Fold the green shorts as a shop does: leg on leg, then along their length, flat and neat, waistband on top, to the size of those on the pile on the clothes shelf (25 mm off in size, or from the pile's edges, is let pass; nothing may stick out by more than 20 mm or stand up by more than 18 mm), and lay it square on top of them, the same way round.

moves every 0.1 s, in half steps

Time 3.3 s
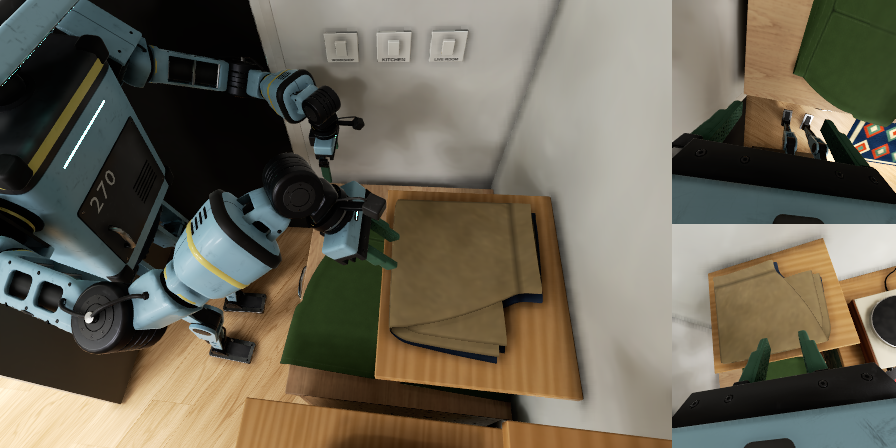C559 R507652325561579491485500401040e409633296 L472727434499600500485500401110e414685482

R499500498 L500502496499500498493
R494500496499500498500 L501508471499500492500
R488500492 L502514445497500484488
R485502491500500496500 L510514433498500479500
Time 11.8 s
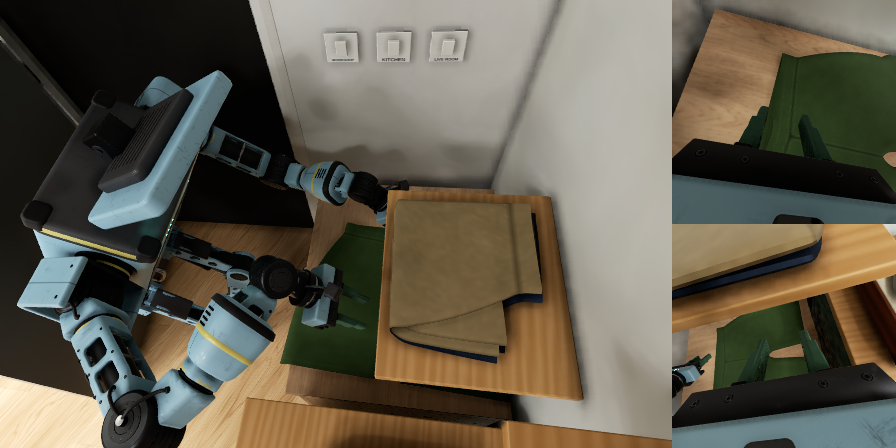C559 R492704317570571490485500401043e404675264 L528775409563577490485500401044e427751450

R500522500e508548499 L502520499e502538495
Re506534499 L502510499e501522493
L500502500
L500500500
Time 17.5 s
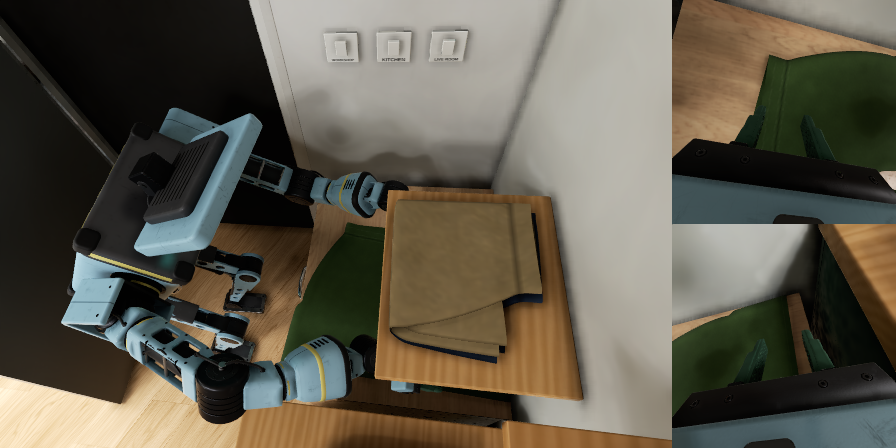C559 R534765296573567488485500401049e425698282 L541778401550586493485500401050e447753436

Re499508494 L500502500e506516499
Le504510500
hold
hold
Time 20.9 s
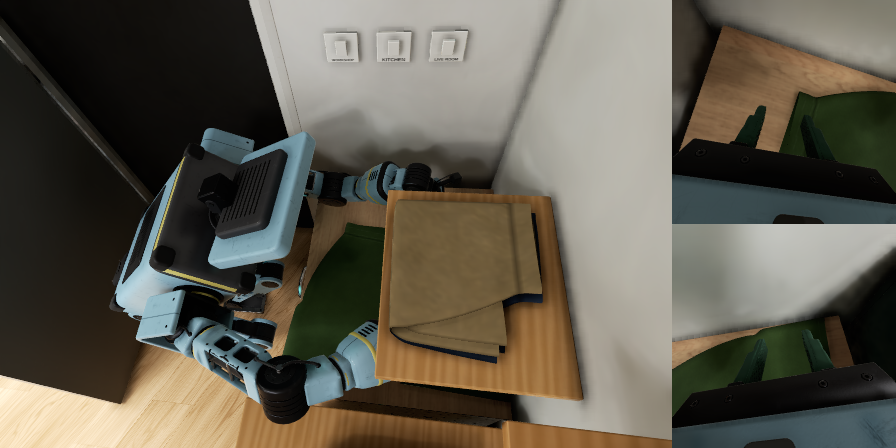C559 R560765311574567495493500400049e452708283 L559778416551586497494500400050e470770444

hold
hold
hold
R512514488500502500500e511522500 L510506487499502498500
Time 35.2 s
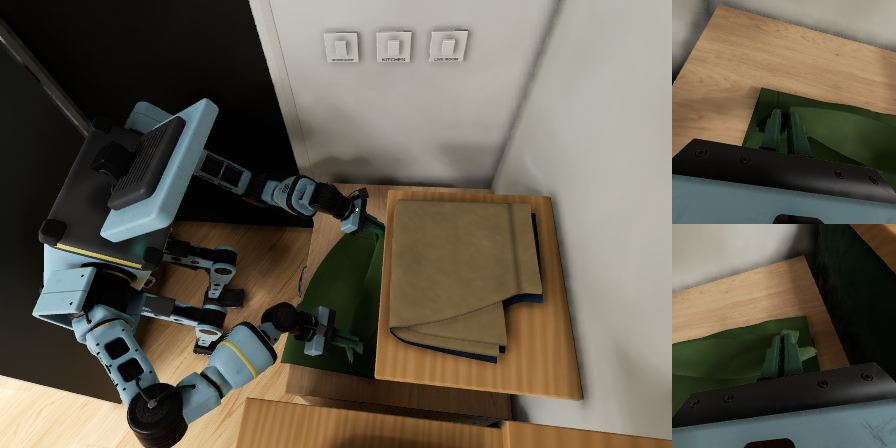C559 R483765318578562488485500401004e392705270 L505774405573568489485500401010e406770448

R452514510 L488506503499500492500
R455516511499500498500 L488508503499500492500
R454516509498500496500 L488508503499500492500
R454520509498500496500e489512489 L488508503499500492500
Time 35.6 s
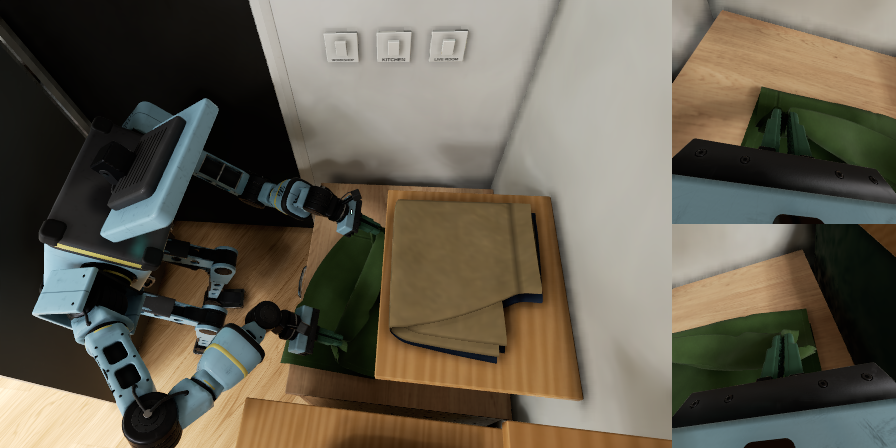C559 R472768320580559488485500401004e389708267 L503775406577563488485500401010e402775450

R456524508e493512494 L488510503499500492500
R458524509499500498500e497512497 L490508502501500491500
R462524508498500496500 L491508504499500492500
R478516505 L494506502
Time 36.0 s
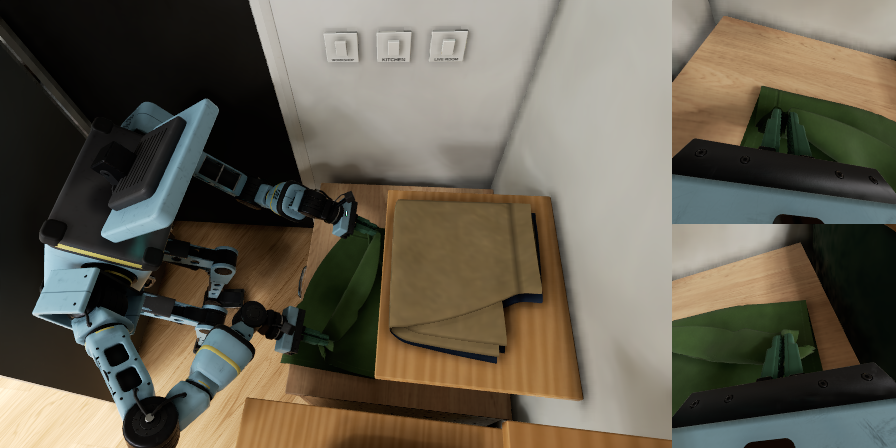C559 R463773322581558488485500401004e388711266 L500777406581558487485500401010e398779452

hold
R500500500
hold
hold
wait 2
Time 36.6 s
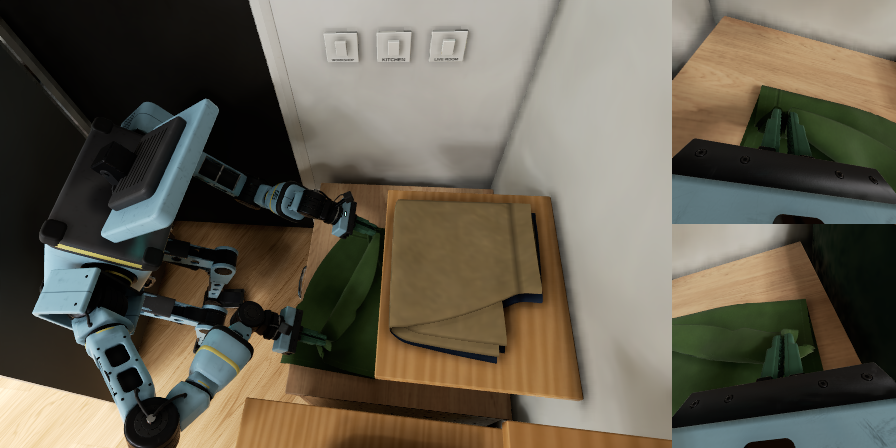C559 R462774322581557487485500401004e388711265 L500778406581558487485499401010e398779452

R494504501501498502500 L494500502501500497500
R486508502502496504500 L488504503499500494500
R483512501502496504500 L486506504499500492500
R485512500500496504500 L486504504499500494500
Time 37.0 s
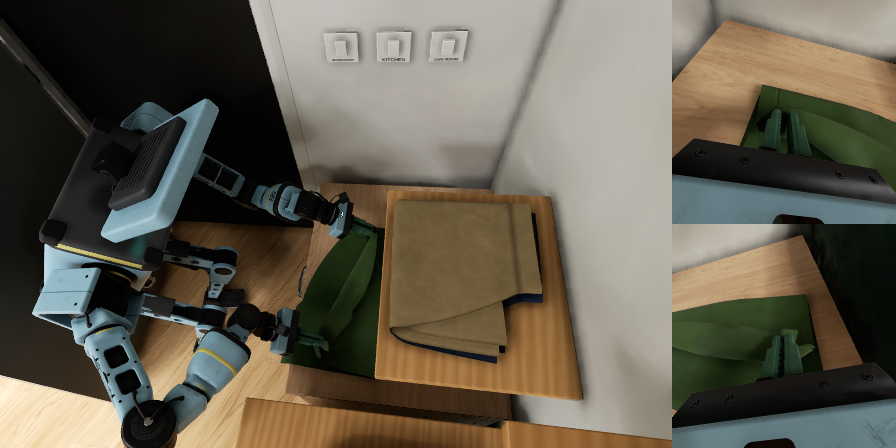C559 R460776323580559490487500401004e386712264 L498778407583554487485500401010e395781454

R486512502501496506500 L487504506499500494500
R484510503 L487506506499500494500
R483510501500498504500 L486506504499500494500
R483510501501496506500 L488504503499500494500
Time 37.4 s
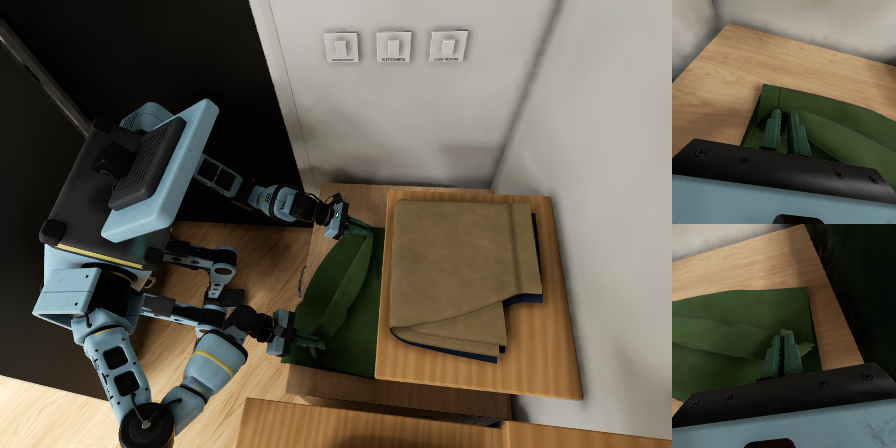C559 R456778323578562492490500401004e385712263 L495779408586550487484500401010e391784456

R486510502502496506500 L489504505499500494500
R487508501502496504500 L488504503499500494500
R491506499 L492502501
R496502500
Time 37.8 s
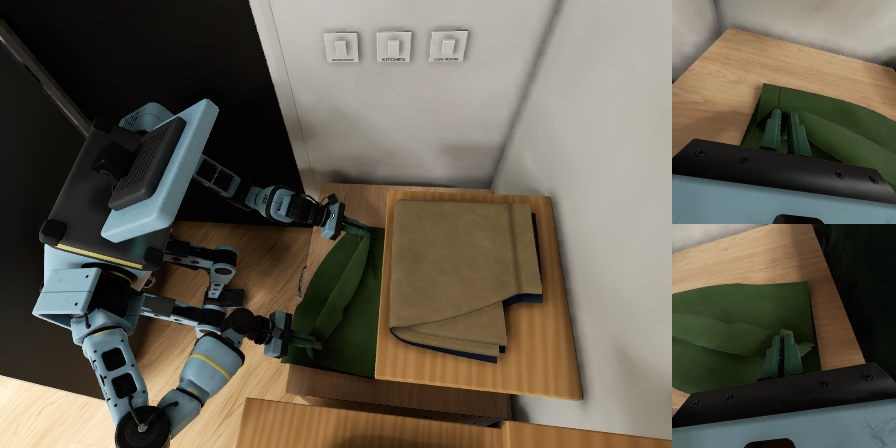C559 R454780323576564494492501400004e383713262 L493780408587547486484500401010e388786457

hold
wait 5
R500500500500500500540 L500500500500500500540
R500500500500500500540 L500500500500500500540
R500500500500500500540 L500500500500500500538
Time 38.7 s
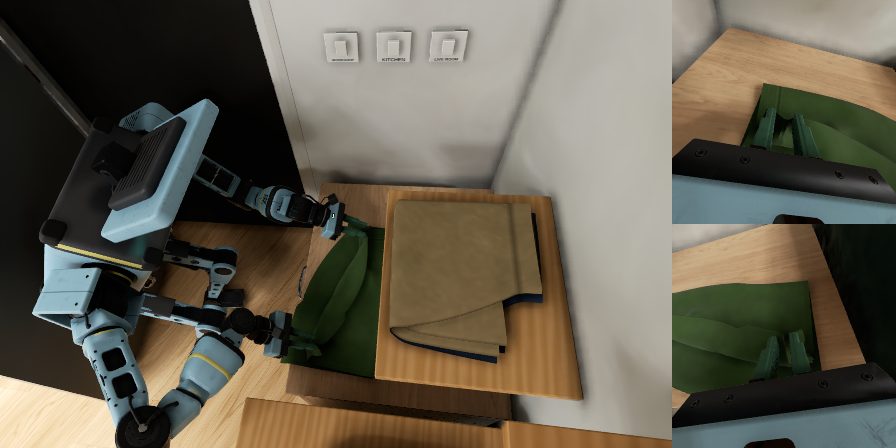C559 R454780323576564494492501400017e383713262 L493780408587547486484500401024e388786457

R500500500500500500531
hold
hold
hold
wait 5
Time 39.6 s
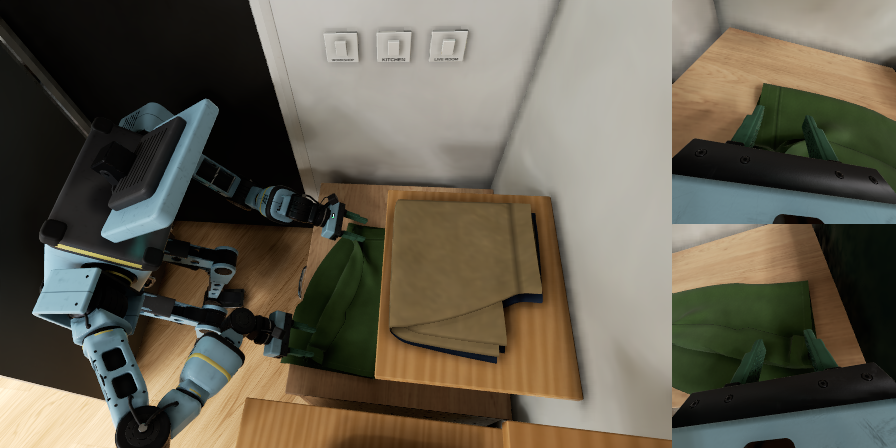C559 R454780323576564494492501400055e383713262 L493780408587547486484500401055e388786457

R500496500 L501496502
R500482500e482522493 L501482502e487488480
R500464500e468534487 L500462500499498498500e477472462
R498454496e466526491 L499452498e478462459
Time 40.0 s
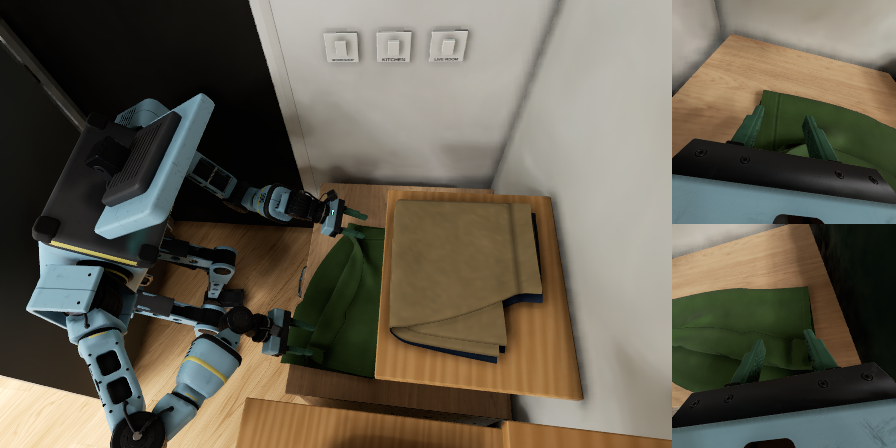C559 R454774323576564494492501400055e379716261 L493774408588546487485500401055e386783453

R499452498e470518496 L500454500e482460464
R502458499e474516500 L500458500e483460466
R502470499e478514505 L500470500e481462471
R500486500e481522506 L500490500501500502500e483474475
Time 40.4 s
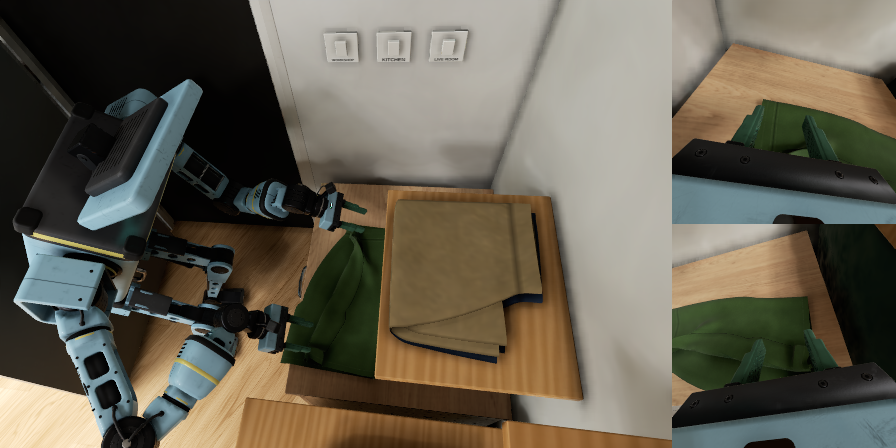C559 R454766323576564494492501400055e373720260 L493766409588546487485500401055e382775446

Re489524505 Le488492483
R500502500
L501498502
hold
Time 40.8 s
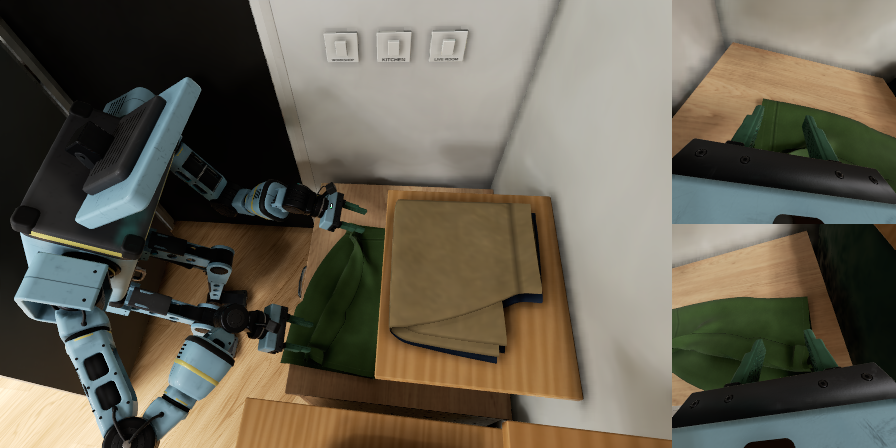C559 R454766323576564494492501400055e372723261 L493767409587547487485500401055e381774443

hold
B506497500
B517491500
B531485500
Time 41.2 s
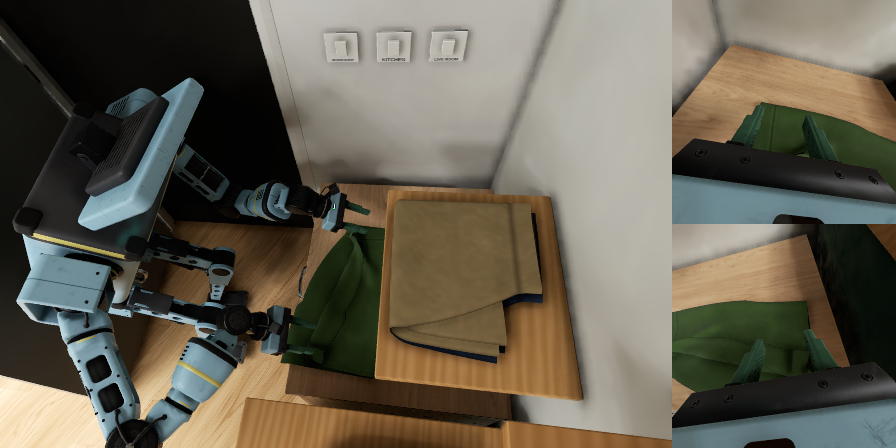C559 R458766321577564494492501400055e375723259 L497766406587547487485500401055e384774442

B542479500
B547476500
B546477501
B539481501
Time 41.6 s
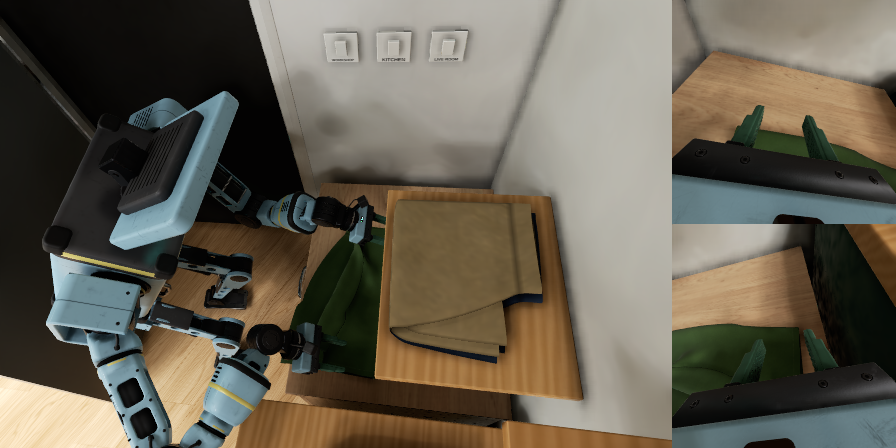C559 R478766309576564495492501400055e393723248 L517767395587547487485500401055e402774431

B527486500
B513493500
hold
hold
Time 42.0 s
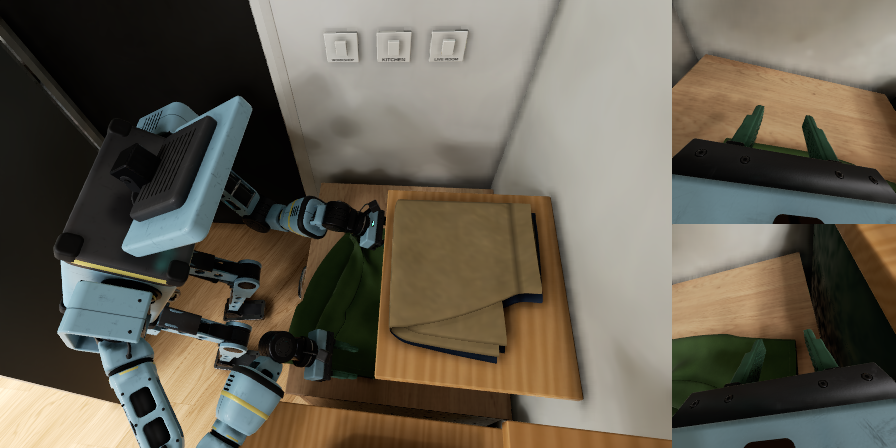C559 R483766306577564495492501400055e401723244 L522766392587547487485500401055e410774426

hold
hold
hold
hold
hold
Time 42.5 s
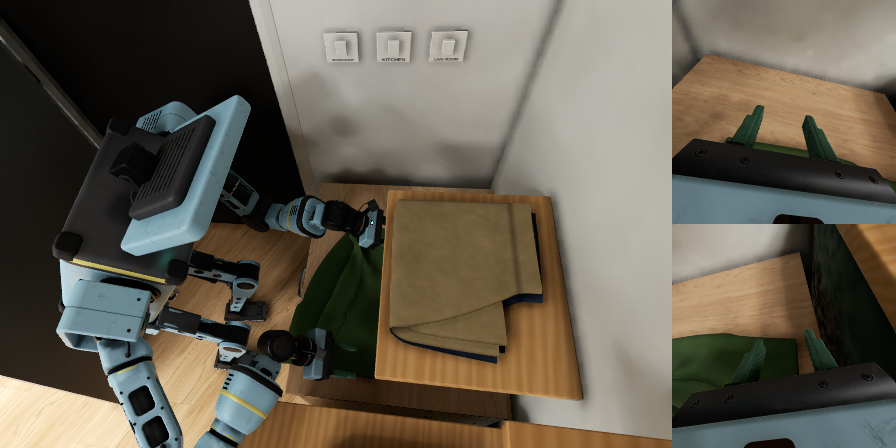C559 R482766307577564495492501400055e401723244 L521766392587547487485500401055e409774427

Re504488498
Re510472498
Re514462498
Re514460498
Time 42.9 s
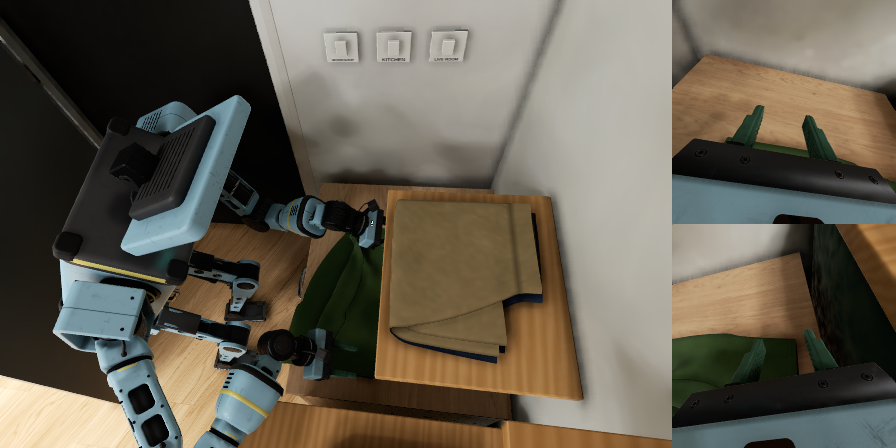C559 R483766306577564494492501400055e403718244 L522767392587547487485500401055e409774427

Re513462499
Re514462503
Re514462503
R501500502e514462503
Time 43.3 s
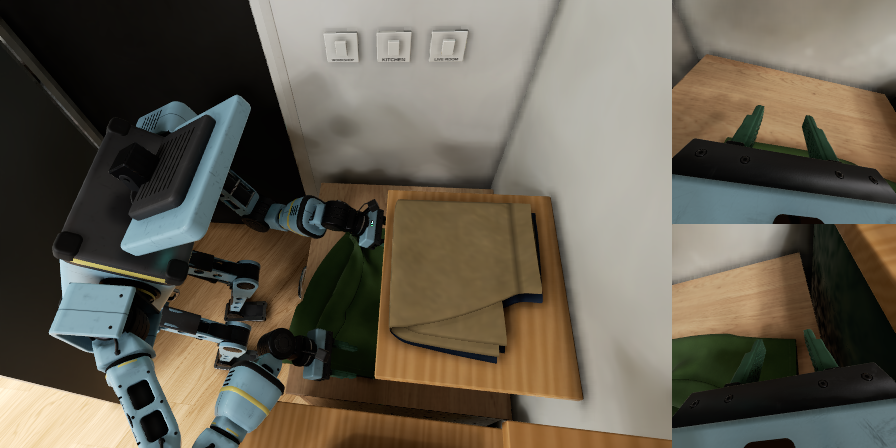C559 R483766306577564494492501400055e406709244 L522767392587547487485500401055e409773427

Re515462504
Re517460508
Re517456510
Re519454514
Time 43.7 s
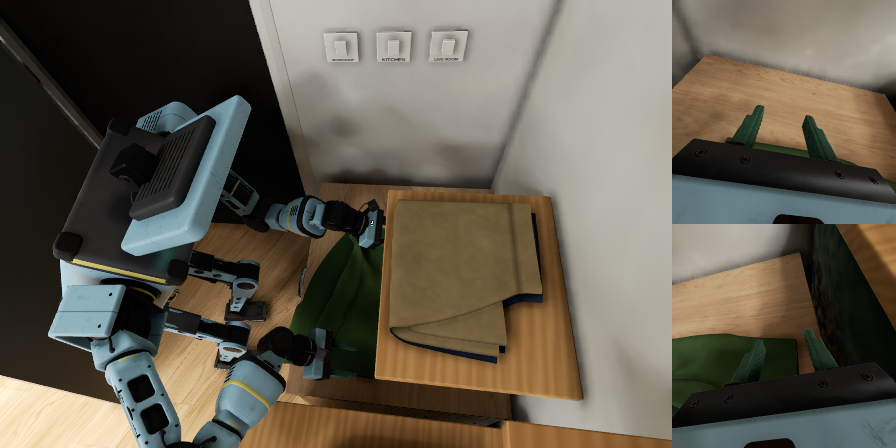C559 R483766306577564494492501400055e409701246 L522766392587547487485500401055e410774427

Re517460514
hold
hold
hold
hold
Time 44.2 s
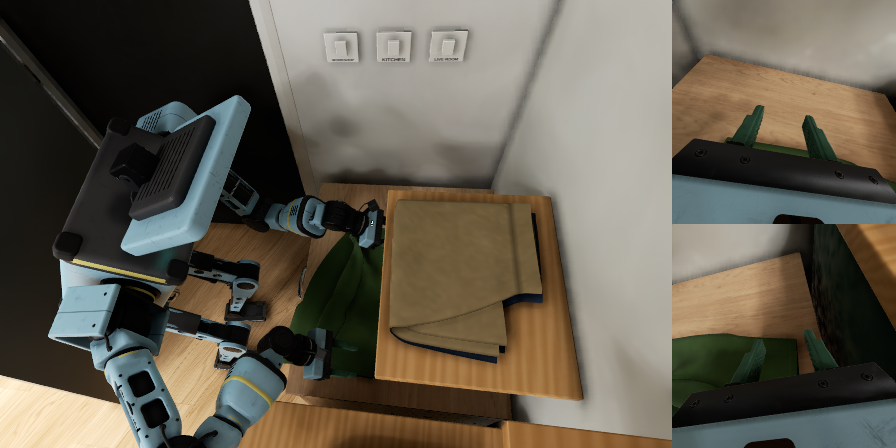C559 R483766306577564494492501400055e411696247 L522766392587547487485500401055e409774427

R496504515502504510506 L485504496501500513506
R493508529507508521512e527496521 L469508489505500526512
R493510534507510525500e529498522 L464510487504500531500
R490514533507510525507e531496526 L464512487505500533507
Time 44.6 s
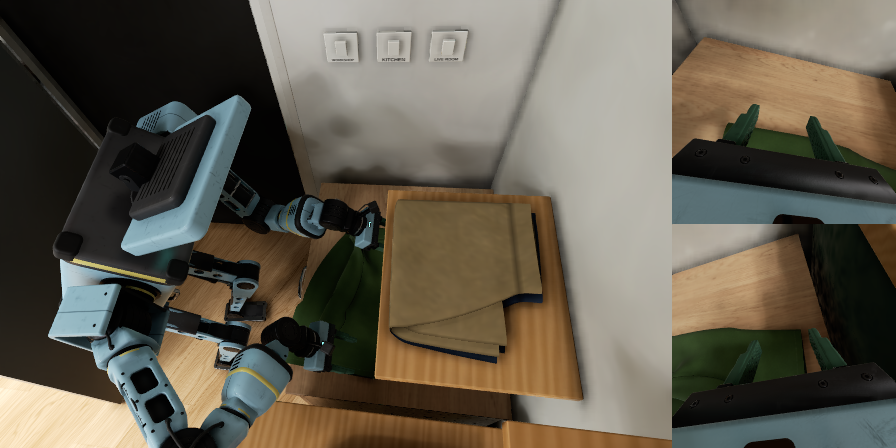C559 R482767310570572493488503401067e416695251 L517768391581558488485500401067e411772424

R491514534507510525500e532492528 L467514488505500533500
R491516534507510525506e534490533 L467516488504500531506
R490520533507510525500 L467520490504500531500e521488493
R489522531508510525506 L467522490505500533506e528486503
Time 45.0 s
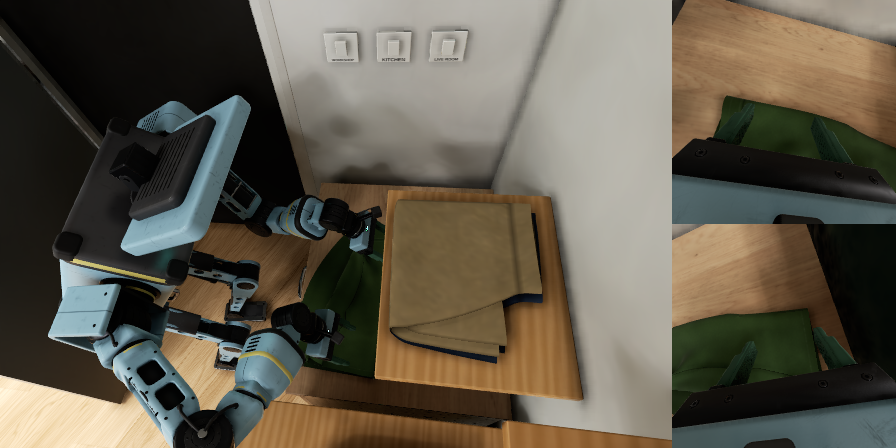C559 R479771318552585492478504402080e423693258 L509772388563577491485500401080e414769420

R490522528508510525500 L470524491505500533500e523484499
R489526526507510525506 L471528493505500533506
R491528524506510524500 L473530494503500532500
R492530521506510524506 L475530493503500532506
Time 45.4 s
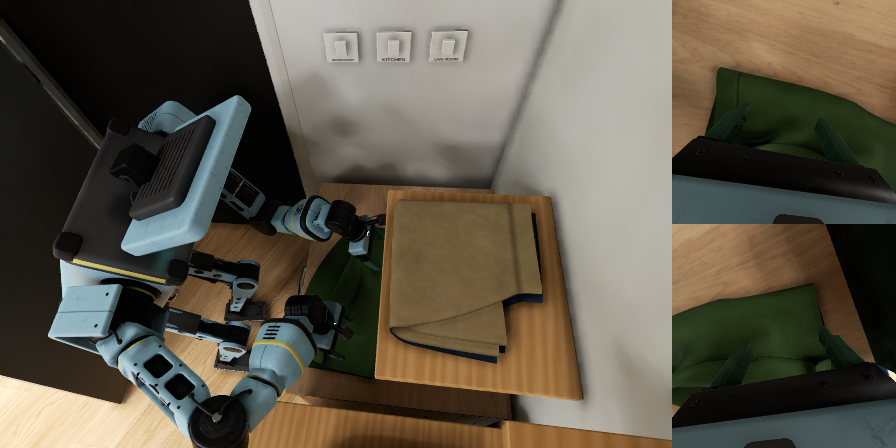C559 R477776324536593493471505404092e428695264 L503776386545589494485500401092e419766419

R491532519507510525500 L478532494504500531500
R492532517508510525506 L481532495504500531506
R491534515508512525500 L481534497505500533500
R490534513506512524506 L484532498505500533506e525476498
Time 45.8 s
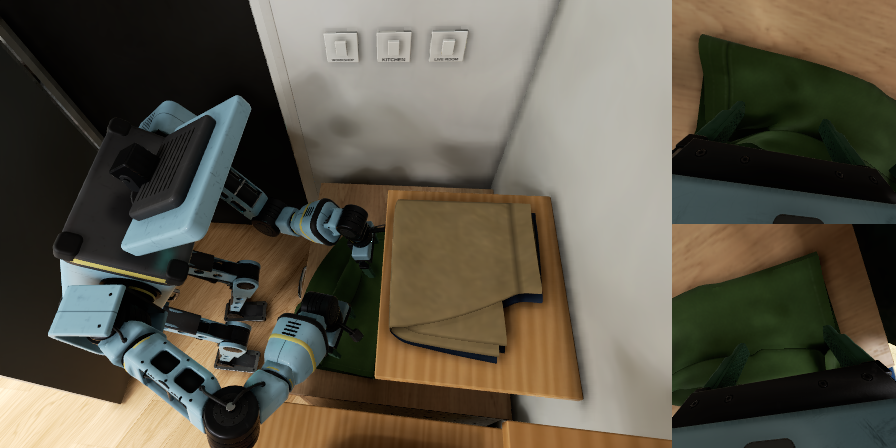C559 R475784328516599497461503408104e432699268 L498784385520598497485500401104e422761415

R491536510506510524500 L485534500504500531500e528476503
R492532508508508523500 L487532501504500529500e526476504
R495520504504506515500 L494518501503500518500e519482503
L498504501
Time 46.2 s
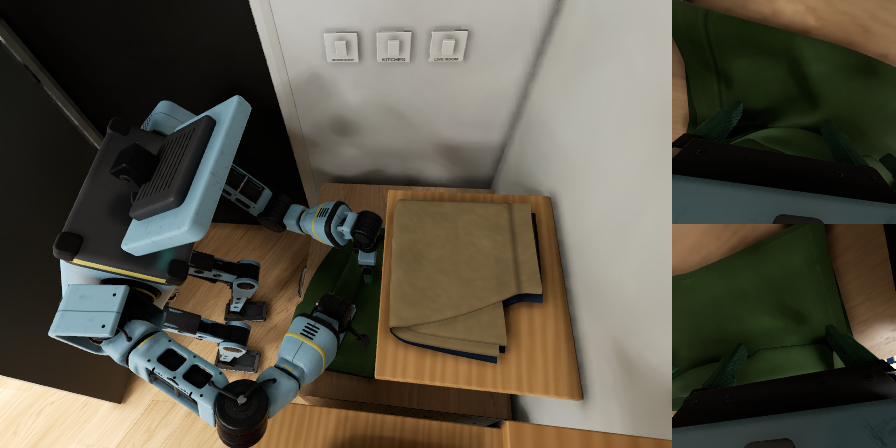C559 R473790330501600500455500410110e434704272 L495790385501600500485500401110e428757416

hold
hold
R499512498 L500510500
R496522502499500498500 L498522501
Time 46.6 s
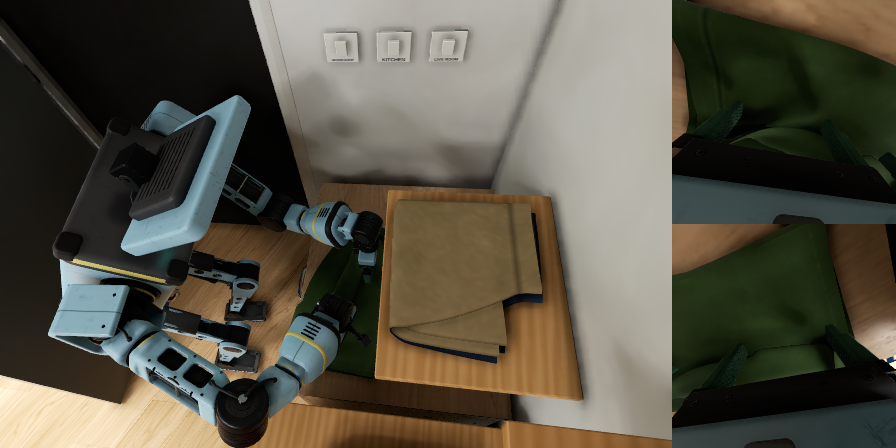C559 R473791330500600500455500411110e434704272 L495791385500600500485500401110e428757416

R494526502 L496526502
R493524503 L494524501499500498500
R482516503499498498500 L484516503499502498500
R472506506499496498500 L473506503499506498500
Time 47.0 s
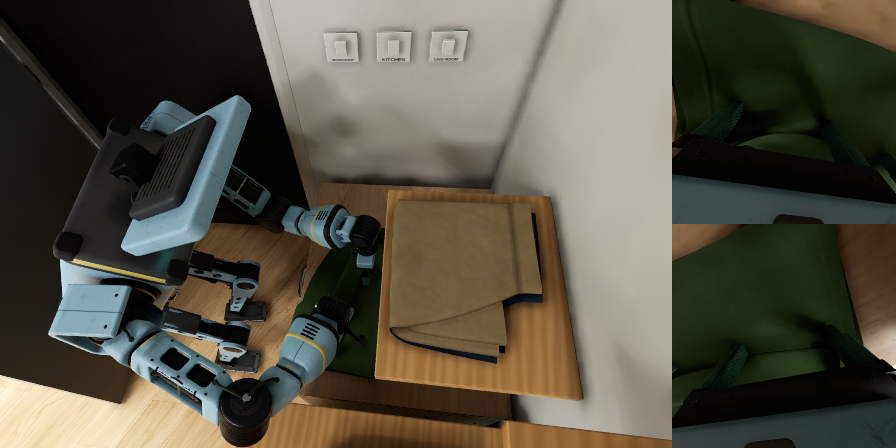C559 R471796331501600499456500410110e434707272 L493796386501600500484500401110e425760417

R467500505499496498500 L467500503498510496500
R465500504499496498500 L467500503498510496500
R465500504499496498500e498490494 L467500505499510498500
R465500504499496498500e498490496 L467500505499510498500
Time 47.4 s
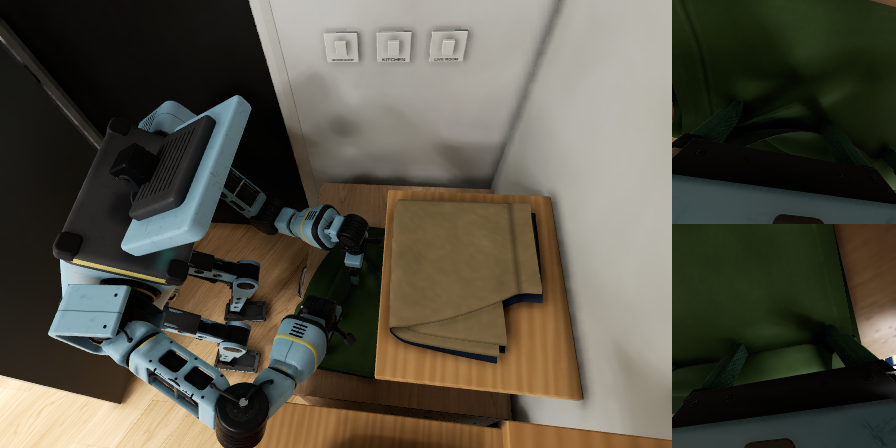C559 R463796332502600499458500409110e433706270 L486796386503600499477500403110e419766419

R466500506e494500492 L466502506499508498500
R466502506499496498500e495502493 L465502504499508498500
R464502507 L468500503501510497500e485518530
R467502505500496500500 L471498504501508497500e512508573
